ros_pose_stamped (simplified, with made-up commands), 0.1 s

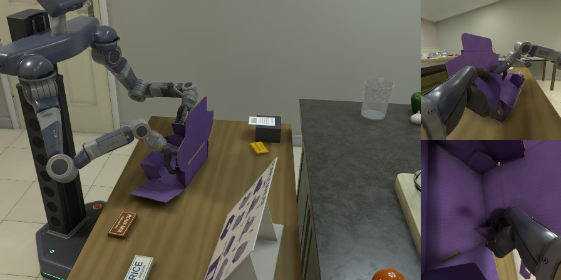R 565 -90 38, 32 -23 -92, 63 77 2, 0, tips 17 37 106, 19 51 107, 6 46 61, -10 43 56, -22 42 51. L 454 131 115, -8 -78 -62, -67 51 -55, 79, tips 15 0 124, 24 -93 125, 6 -94 125, -10 -40 66, -22 -39 60. Base. Camera 1214 -1364 1008, -33 80 -50, 92 38 0
right_pose: {position: {x: 0.5651, y: -0.0900, z: 0.0375}, orientation: {x: 0.331, y: 0.922, z: -0.057, w: 0.192}}
right_gripper: {position: 0.0000}
right_thumb: {thumb_x: 0.0169, thumb_y: 0.0369, thumb_z: 0.1056}
right_index: {index_x: 0.0193, index_y: 0.0510, index_z: 0.1070}
right_middle: {middle_x: 0.0065, middle_y: 0.0460, middle_z: 0.0610}
right_ring: {ring_x: -0.0101, ring_y: 0.0433, ring_z: 0.0558}
right_little: {little_x: -0.0217, little_y: 0.0416, little_z: 0.0510}
left_pose: {position: {x: 0.4540, y: 0.1311, z: 0.1146}, orientation: {x: 0.306, y: -0.847, z: 0.392, w: 0.190}}
left_gripper: {position: 0.0786}
left_thumb: {thumb_x: 0.0147, thumb_y: -0.0001, thumb_z: 0.1243}
left_index: {index_x: 0.0242, index_y: -0.0934, index_z: 0.1252}
left_middle: {middle_x: 0.0062, middle_y: -0.0939, middle_z: 0.1253}
left_ring: {ring_x: -0.0097, ring_y: -0.0399, ring_z: 0.0661}
left_little: {little_x: -0.0216, little_y: -0.0392, little_z: 0.0600}
base: {forward: 0.0000, left: 0.0000, turn_left: 0.000}

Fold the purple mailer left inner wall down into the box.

right_pose: {position: {x: 0.5642, y: -0.0908, z: 0.0231}, orientation: {x: 0.330, y: 0.924, z: -0.063, w: 0.181}}
right_thumb: {thumb_x: 0.0209, thumb_y: 0.0590, thumb_z: 0.0909}
right_index: {index_x: 0.0243, index_y: 0.0320, index_z: 0.0913}
right_middle: {middle_x: 0.0065, middle_y: 0.0446, middle_z: 0.0626}
right_ring: {ring_x: -0.0102, ring_y: 0.0436, ring_z: 0.0556}
right_little: {little_x: -0.0212, little_y: 0.0409, little_z: 0.0515}
left_pose: {position: {x: 0.4517, y: 0.1266, z: 0.1104}, orientation: {x: 0.308, y: -0.842, z: 0.400, w: 0.191}}
left_gripper: {position: 0.0858}
left_thumb: {thumb_x: 0.0147, thumb_y: 0.0039, thumb_z: 0.1243}
left_index: {index_x: 0.0242, index_y: -0.1004, index_z: 0.1252}
left_middle: {middle_x: 0.0062, middle_y: -0.0969, middle_z: 0.1253}
left_ring: {ring_x: -0.0097, ring_y: -0.0399, ring_z: 0.0662}
left_little: {little_x: -0.0215, little_y: -0.0392, little_z: 0.0601}
base: {forward: 0.0000, left: 0.0001, turn_left: 0.000}
